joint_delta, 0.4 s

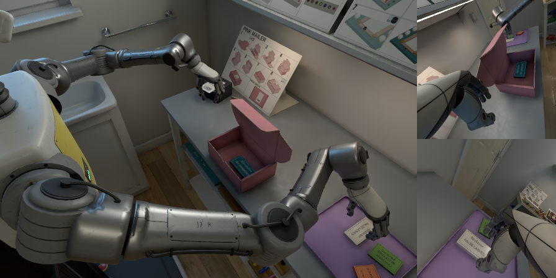R joints 57 36 -58 54 35 -95 115, 763 -429 868, -1 -1 -100, 5 -100 1, 58, tips 13 14 134, 25 88 136, 7 88 136, -11 89 132. L joints 40 58 -37 112 73 -64 7, 635 235 979, -6 -5 -100, -70 72 0, 32, tips 15 -26 134, 25 -75 135, 7 -75 136, -11 -75 131. Torso joints 771. Base. Camera 212 -546 1637, 32 63 -71, 86 -51 -7

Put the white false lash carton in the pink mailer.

R520475494421504518501499t500500500i500500500m499500500r500500500 L500500500500500500500501t500500500i500500500m500501500r500501500 B500500500
